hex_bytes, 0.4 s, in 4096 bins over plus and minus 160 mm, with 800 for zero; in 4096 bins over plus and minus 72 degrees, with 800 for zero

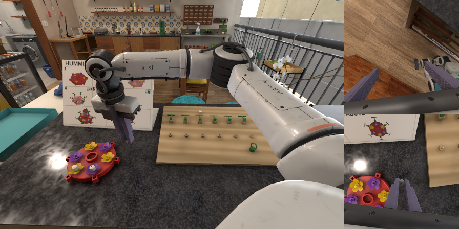R -156 360 381, 4 100 8, 96 -1 -30, 14. L -494 159 -136, 0 100 0, 76 0 65, 128. Base. Head -40 34. Camera 437, 0 56 83, 100 0 0

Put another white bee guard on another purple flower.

6F145280F8047FF7FBFF5800800800800800800000800800800800800
